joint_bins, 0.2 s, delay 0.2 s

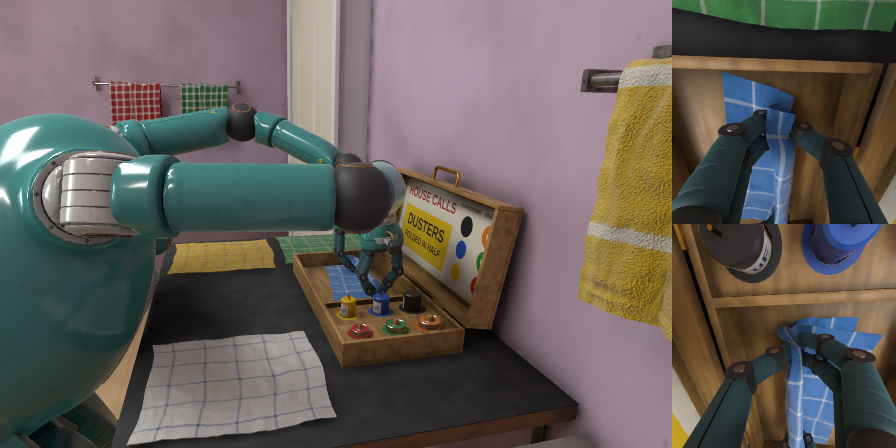R joints 106 53 -75 88 86 -84 -110, 581 -138 38, 8 -1 -100, -98 20 -8, 0, tips 0 4 144, 12 23 145, -12 19 145. L joints 126 37 -107 71 -70 65 42, 609 44 31, 8 -1 -100, 97 -22 8, 0, tips 0 8 147, 12 -6 148, -12 -4 148. Torso joints 390. Base. Camera 80 -899 413, 44 86 -25, 89 -45 2

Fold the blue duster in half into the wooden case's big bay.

129 127 127 127 125 128 128 0 128 128 128 128 128 128 128 128 128 128 127 127 127 126 126 129 0 128 128 128 128 128 128 128 128 128 128 128 128 128
